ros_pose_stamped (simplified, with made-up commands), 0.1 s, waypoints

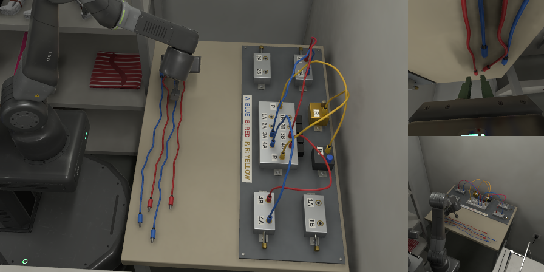R 474 227 847, 1 71 -71, -100 2 0, 21. Base. Camera 584 -811 1948, -3 57 -82, 100 5 0
pose: {position: {x: 0.4737, y: 0.2267, z: 0.8470}, orientation: {x: -0.646, y: 0.661, z: 0.268, w: 0.271}}
gripper: {position: 0.0205}
base: {forward: 0.0000, left: 0.0000, turn_left: 0.000}

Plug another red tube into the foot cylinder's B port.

pose: {position: {x: 0.4745, y: 0.2550, z: 0.8304}, orientation: {x: -0.648, y: 0.660, z: 0.268, w: 0.270}}
base: {forward: 0.0000, left: 0.0005, turn_left: 0.001}
